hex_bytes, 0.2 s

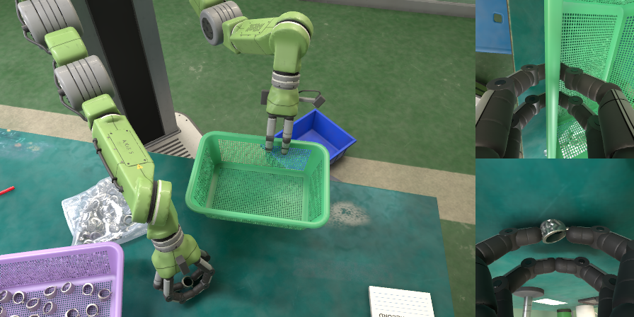R -99 800 244, 22 91 -34, 84 0 54, 22, tips 18 -19 131, 18 19 130, -18 6 130, -18 -6 130. L 92 674 535, -7 90 -43, -13 -44 -89, 0, tips 18 5 146, 18 -6 146, -18 -6 146, -18 6 146. Camera 807, 0 80 60, 100 0 0

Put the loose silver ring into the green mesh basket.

800800800800800800F338008127FA8007E37F28007F57F280080B7F2800800800800800800FFF8008008008007FF80D8007F380D800800800
